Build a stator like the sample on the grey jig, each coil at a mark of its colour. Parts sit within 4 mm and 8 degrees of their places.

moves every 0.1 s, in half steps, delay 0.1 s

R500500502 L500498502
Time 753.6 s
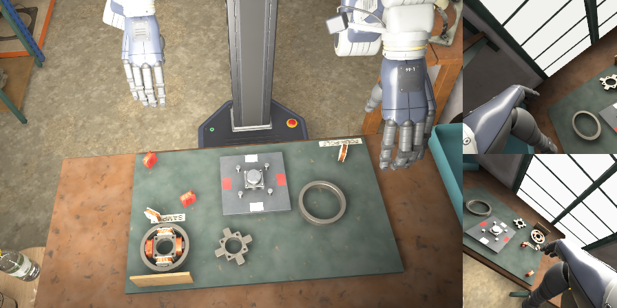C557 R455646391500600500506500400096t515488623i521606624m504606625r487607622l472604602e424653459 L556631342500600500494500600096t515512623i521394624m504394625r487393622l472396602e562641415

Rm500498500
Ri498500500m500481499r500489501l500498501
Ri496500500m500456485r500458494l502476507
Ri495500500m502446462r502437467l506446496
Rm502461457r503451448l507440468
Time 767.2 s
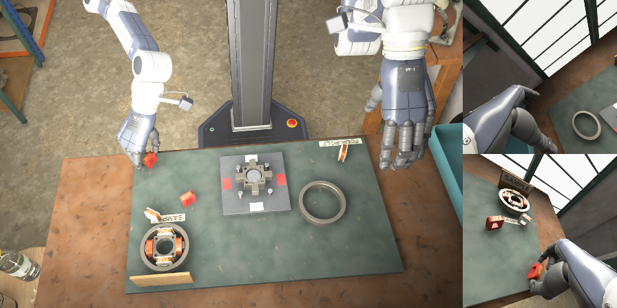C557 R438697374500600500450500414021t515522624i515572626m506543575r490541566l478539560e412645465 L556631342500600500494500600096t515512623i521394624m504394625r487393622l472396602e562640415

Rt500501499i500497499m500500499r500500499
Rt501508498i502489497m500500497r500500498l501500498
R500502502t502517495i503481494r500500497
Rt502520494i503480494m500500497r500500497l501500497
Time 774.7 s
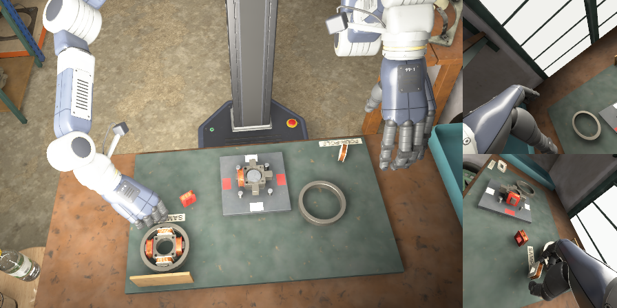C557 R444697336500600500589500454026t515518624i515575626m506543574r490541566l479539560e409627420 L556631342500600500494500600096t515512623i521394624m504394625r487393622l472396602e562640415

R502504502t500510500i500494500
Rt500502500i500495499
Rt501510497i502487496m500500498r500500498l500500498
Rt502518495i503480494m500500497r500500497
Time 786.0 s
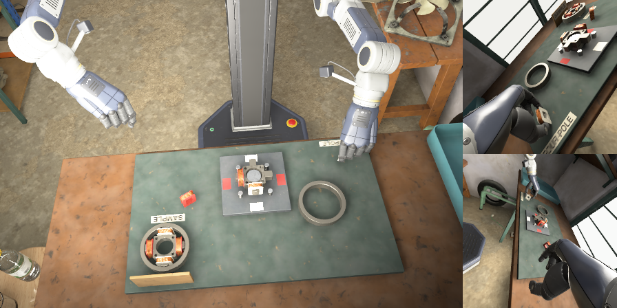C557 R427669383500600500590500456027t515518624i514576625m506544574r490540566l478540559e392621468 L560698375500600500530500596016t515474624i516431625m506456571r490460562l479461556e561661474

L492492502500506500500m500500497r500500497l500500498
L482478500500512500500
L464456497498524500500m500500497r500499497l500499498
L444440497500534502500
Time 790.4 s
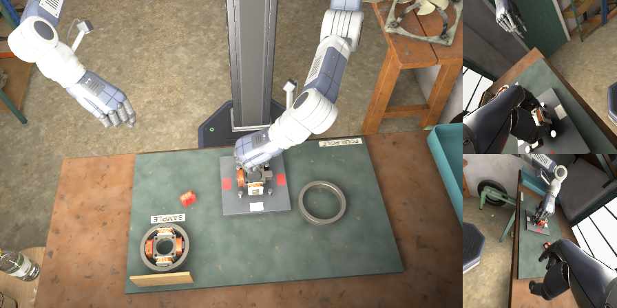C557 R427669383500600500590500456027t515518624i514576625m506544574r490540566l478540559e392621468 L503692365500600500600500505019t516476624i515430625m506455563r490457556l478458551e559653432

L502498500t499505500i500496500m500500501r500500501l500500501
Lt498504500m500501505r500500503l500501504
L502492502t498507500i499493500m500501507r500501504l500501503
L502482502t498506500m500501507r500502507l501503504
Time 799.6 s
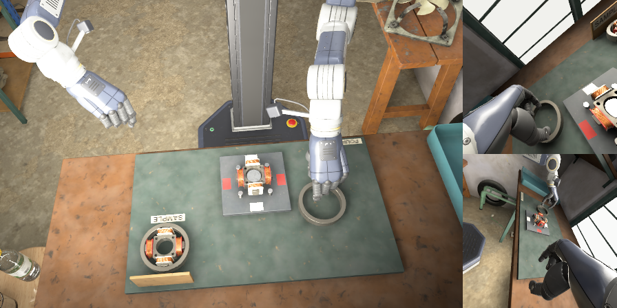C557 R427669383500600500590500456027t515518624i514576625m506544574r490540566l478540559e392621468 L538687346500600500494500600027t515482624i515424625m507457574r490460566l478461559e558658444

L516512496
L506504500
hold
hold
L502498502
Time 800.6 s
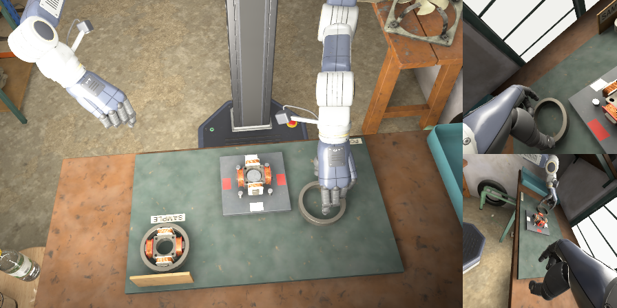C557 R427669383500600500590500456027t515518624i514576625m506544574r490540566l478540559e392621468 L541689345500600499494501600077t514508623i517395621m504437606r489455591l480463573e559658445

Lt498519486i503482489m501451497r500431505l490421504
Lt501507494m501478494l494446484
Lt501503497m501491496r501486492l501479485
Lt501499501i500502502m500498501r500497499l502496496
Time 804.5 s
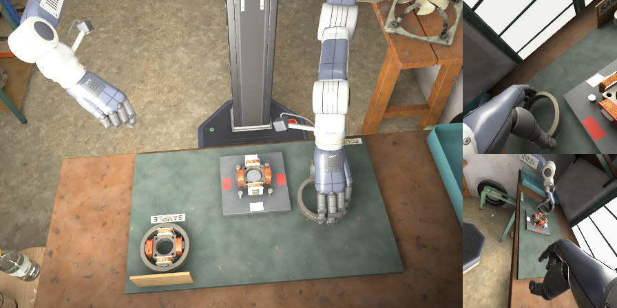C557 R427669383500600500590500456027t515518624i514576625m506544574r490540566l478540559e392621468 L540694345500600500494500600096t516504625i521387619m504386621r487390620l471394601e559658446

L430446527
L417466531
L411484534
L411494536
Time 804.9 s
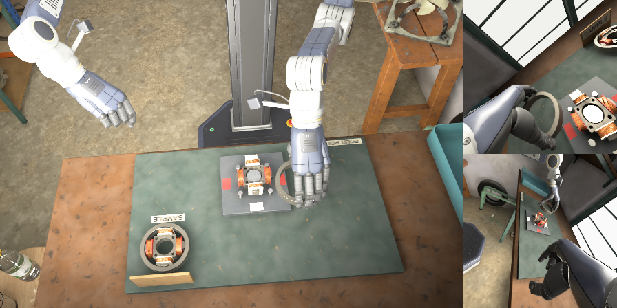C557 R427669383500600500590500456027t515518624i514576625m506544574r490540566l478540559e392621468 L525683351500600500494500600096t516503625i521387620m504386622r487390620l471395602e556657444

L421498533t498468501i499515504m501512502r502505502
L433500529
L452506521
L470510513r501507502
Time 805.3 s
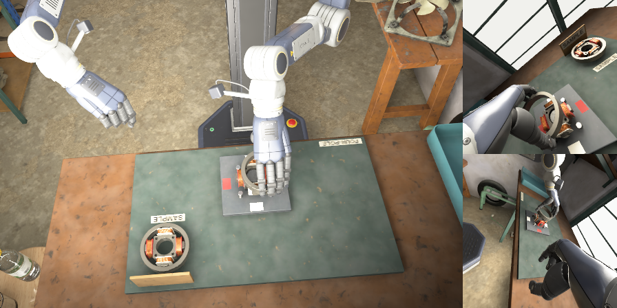C557 R427669383500600500590500456027t515518624i514576625m506544574r490540566l478540559e392621468 L507683358500600500494500600096t515503625i521387619m504386622r487389620l471395602e552657443

L486506508500502500500
hold
hold
hold
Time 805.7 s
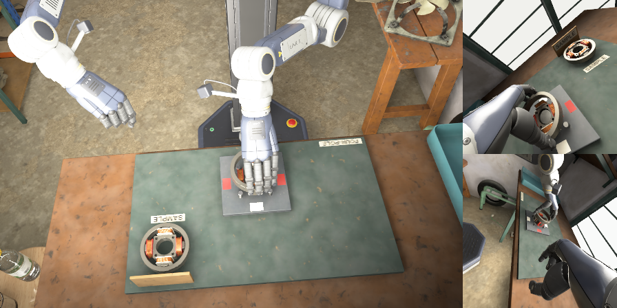C557 R427669383500600500590500456027t515518624i514576625m506544574r490540566l478540559e392621468 L502685359500600500494500600096t515503625i521387619m504386622r487390620l471395602e551656443

L502500502498500500500
L502504502496500500500
L502506502
L502508502
L502508502
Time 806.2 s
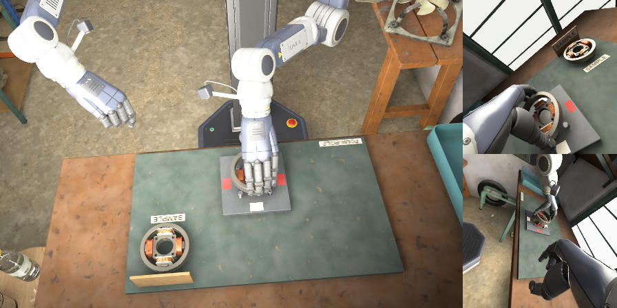C557 R427669383500600500590500456027t515518624i514576625m506544574r490540566l478540559e392621468 L502686359500600499494501600096t515503625i521387619m504386622r487390620l471395602e551657444

L502508502
L502506502
L502506502
L502506502
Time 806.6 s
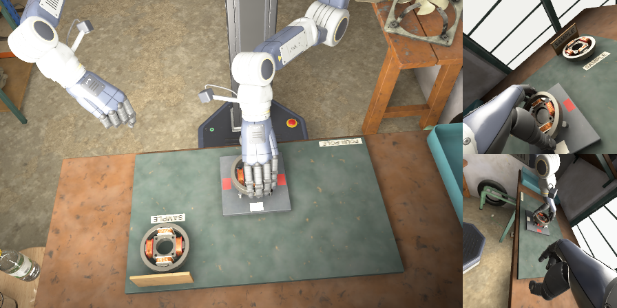C557 R427669383500600500590500456027t515518624i514576625m506544574r490540566l478540559e392621468 L502689359500600499494501600096t515503625i521387619m504386622r487390620l471395602e552657444

L502508504
L502506502
L500506502
L500506502
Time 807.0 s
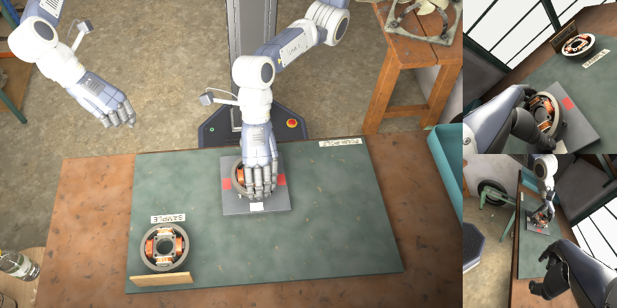C557 R427669383500600500590500456027t515518624i514576625m506544574r490540566l478540559e392621468 L502691359500600499494501600096t515503625i521387619m504386622r487390620l471395602e552657445

L502506502
L502504502
hold
hold
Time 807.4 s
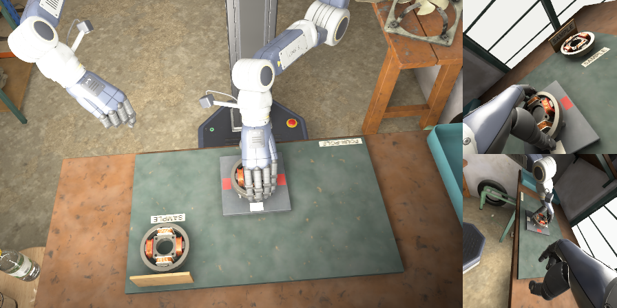C557 R427669383500600500590500456027t515518624i514576625m506544574r490540566l478540559e392621468 L502693359500600498494502600096t515503625i521387619m504386622r487390620l471395602e552657445

L502500502500498500500t498470502i499513505m500511502r502506502
L502504502t499487502i499506502m500505501r501503501
Lt501500500i500500499m500499500r500499500
Lt501501500i500498499m500498499r500498499l500498499
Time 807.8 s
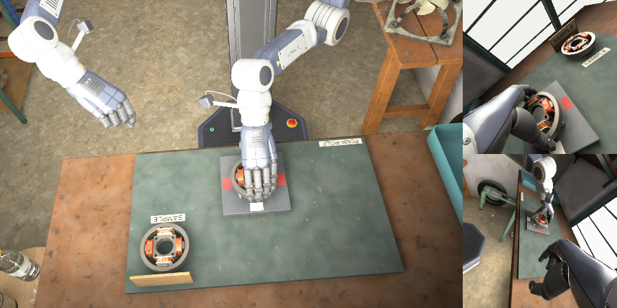C557 R427669383500600500590500456027t515518624i514576625m506544574r490540566l478540559e392621468 L502693359500600498494502600096t514505625i521387619m504386621r487389620l471395602e552657445

Lt501502500i500497498m500497498r500497498l500496497
Lt500502500i500496498m500496497r500497497
Lt500510495i500490492m500492493r500493495l500491493
L502498502t504521488m500495495r500493495l500491493
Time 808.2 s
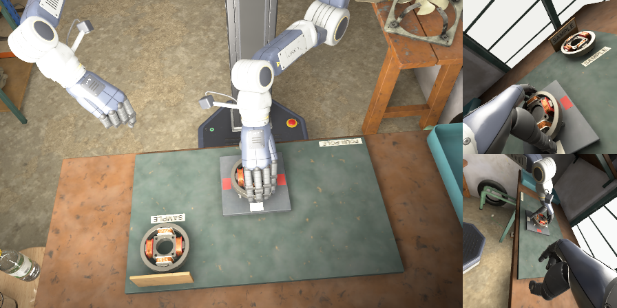C557 R427669383500600500590500456027t515518624i514576625m506544574r490540566l478540559e392621468 L502694359500600499494501600096t515508624i522383617m504382619r487386618l472393601e552657445

L502492502t502517490i500495496m500499499
L502486502t498508494i500501501m500503502l500497497
L504476504t497501499i499505504
L506466508t498501500i500506505
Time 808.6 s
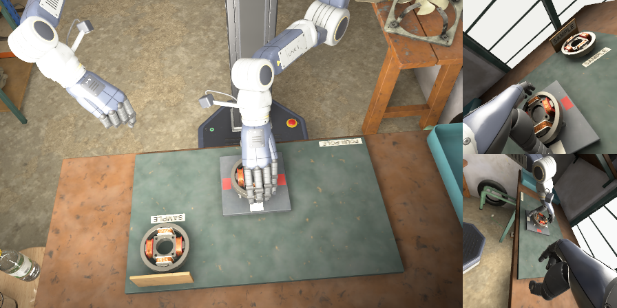C557 R427669383500600500590500456027t515518624i514576625m506544574r490540566l478540559e392621468 L502692359500600498494502600096t517524615i522375611m504379616r487379613l472385594e552657445

L512454522i500504503
L521446538
L531438557
L539434569
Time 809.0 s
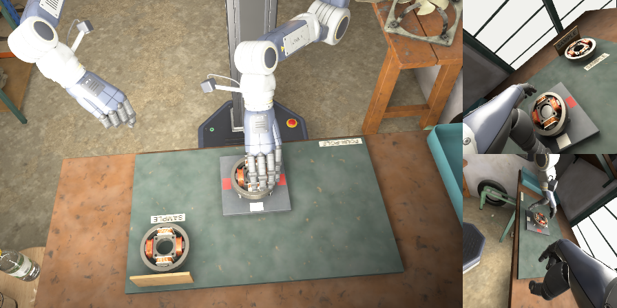C557 R427669383500600500590500456027t515518624i514576625m506544574r490540566l478540559e392621468 L505683364500600498493502600096t515526615i521381616m504380617r487379613l472386595e553658447

L539442569
L535452561
L525466544
L516480528
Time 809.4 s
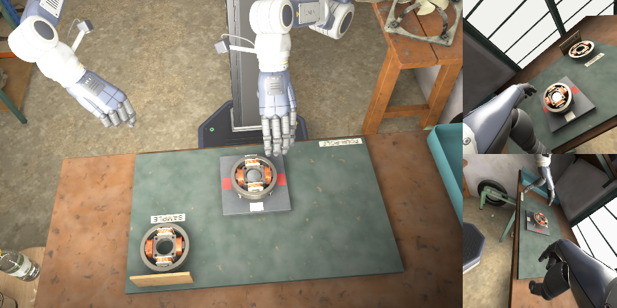C557 R427669384500600500590500456027t515518624i514576625m506544574r490540566l478540559e392621468 L513670378500600498493502600096t515525615i521381616m504380617r487379613l472386595e557660454

L506490514
hold
hold
hold
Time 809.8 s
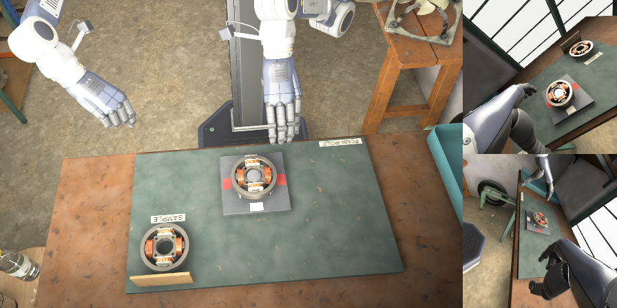C557 R427669383500600500590500456027t515518624i514576625m506544574r490540566l478540559e392621468 L514667381500600498493502600096t515525615i521381616m504380617r487379613l472386595e558660456

hold
hold
hold
hold
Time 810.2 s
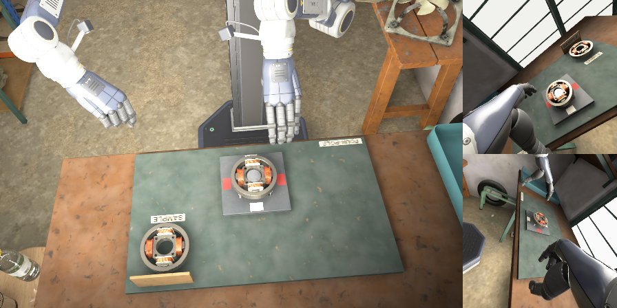C557 R427669383500600500590500456027t515518624i514576625m506544574r490540566l478540559e392621468 L514667381500600498493502600096t515525615i521381616m504380617r487379613l472386595e558660455

hold
hold
hold
hold
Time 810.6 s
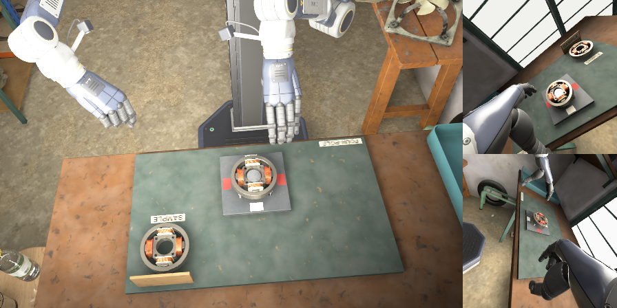C557 R427669383500600500590500456027t515518624i514576625m506544574r490540566l478540559e392621468 L514667381500600498493502600096t515525615i521381616m504380617r487379613l472386595e558660455

done
